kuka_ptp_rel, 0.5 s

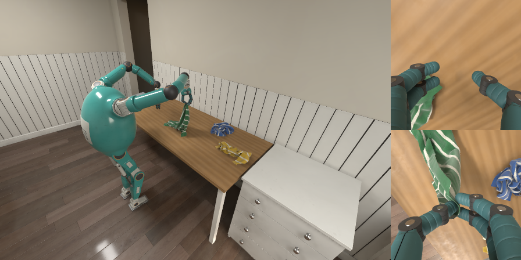R joints 109 77 -87 91 105 -86 59, 510 -315 1122, 17 0 -99, 91 -39 16, 0, tips 0 -6 144, 12 7 145, -12 7 146. L joints 122 39 -126 88 -51 53 93, 497 105 956, 2 -1 -100, 72 70 1, 45, tips 0 31 146, 12 -31 147, -12 -30 146. Torso joints 487. Base. Camera -407 -1263 1666, 63 58 -52, 70 -72 5

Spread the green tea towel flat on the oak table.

R: PTP_REL {A1 0.05, A2 0.00, A3 0.03, A4 0.09, A5 0.00, A6 -0.04, A7 0.11}
L: PTP_REL {A1 -3.75, A2 -7.28, A3 3.01, A4 -10.96, A5 1.94, A6 2.96, A7 -1.86}
L: GRIP(43.0)
L: SET_thumb({thumb_x 0.0, thumb_y -1.0, thumb_z -0.3})
